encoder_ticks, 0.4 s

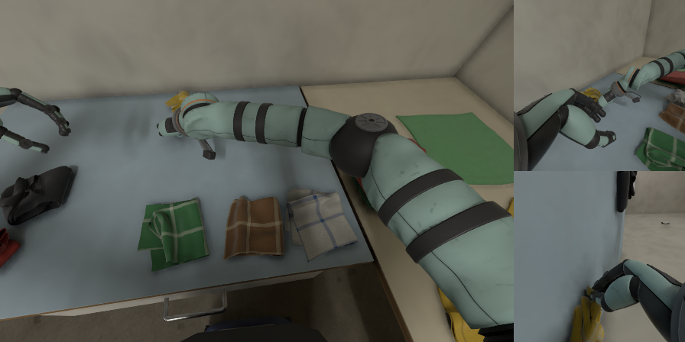R joints 99 16 -81 62 64 -36 -9, 666 161 149, 68 -1 -74, 1 100 0, 0, tips 13 39 102, 17 44 104, 4 43 103. L joints 66 109 -49 110 164 -56 11, 487 291 317, -24 -60 -77, -93 37 0, 27, tips 13 -19 105, 18 -59 106, 4 -59 105. Torso joints 127. Base. Head -5 38. Camera 228 -5 565, 57 -7 -82, -8 -100 3
3179,2230,1132,2754,2781,1635,1947,0,13,39,102,17,44,104,4,43,103,2799,3286,1493,3294,3913,1408,2173,27,13,-19,105,18,-59,106,4,-59,105,127,0,0,2048,1991,2481

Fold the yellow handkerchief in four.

3237,2260,1138,2784,2931,1576,1920,0,17,62,88,16,26,95,4,36,100,2798,3284,1491,3294,3912,1409,2172,27,13,-19,105,18,-60,106,4,-59,105,128,0,0,2048,1991,2481
